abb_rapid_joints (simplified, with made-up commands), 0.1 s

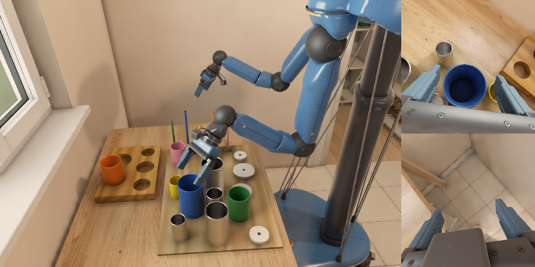R joints 0 21 93 0 -85 8, 660 -215 884, 49 0 -87, -12 -99 -6, 94. L joints 29 -2 128 -18 -86 -158, 431 489 935, 38 57 -73, 83 -56 0, 94. Torso joints 644. Base. Camera 95 1162 1587, 33 -77 -55, -93 -36 -5
T_ROB_R: MoveAbsJ [-0.1,21.2,92.9,-0.2,-84.9,7.8], v10, fine, tool0;
T_ROB_R: g_MoveTo 94.0;
T_ROB_L: MoveAbsJ [29.0,-2.3,127.7,-18.1,-85.7,-158.2], v10, fine, tool0;
T_ROB_L: g_MoveTo 93.7;
Set_torso [644.2];
Set_base [0.0,0.0,0.0];

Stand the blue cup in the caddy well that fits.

T_ROB_L: MoveAbsJ [28.9,-2.9,127.0,-18.2,-84.6,-157.8], v30, fine, tool0;
